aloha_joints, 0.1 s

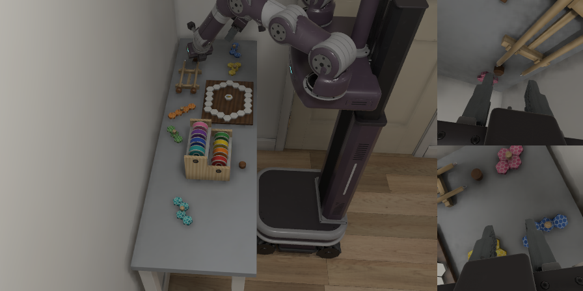R joints 36 33 33 122 -17 -38 -4, 369 -363 122, 49 -13 -86, -26 -96 -1, 42. L joints -38 77 -8 77 -97 -17 -108, 503 -236 92, 22 -53 -82, 92 38 0, 45. Torso joints 801. Base. Camera 315 1141 1106, 5 -66 -75, -100 -7 0
[-0.657, 1.352, -0.138, 1.338, -1.692, -0.294, -1.885, 0.47, 0.621, 0.576, 0.577, 2.123, -0.297, -0.658, -0.071, 0.44, 0.801, 0.000, 0.000, 0.000]

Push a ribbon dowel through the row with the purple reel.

[-0.655, 1.347, -0.135, 1.343, -1.679, -0.295, -1.899, 0.47, 0.617, 0.572, 0.579, 2.127, -0.291, -0.661, -0.073, 0.44, 0.801, 0.004, -0.039, -0.001]
